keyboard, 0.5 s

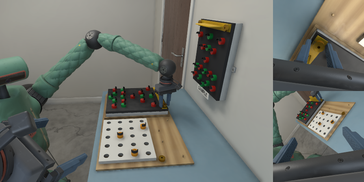R -156 251 305, 34 40 85, 78 37 -49, 110. L 157 487 902, 0 100 0, -90 0 -43, 35. Base. Camera 561, 0 41 91, 100 -1 0

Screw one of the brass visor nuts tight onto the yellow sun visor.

R> w1 L> e30 x14
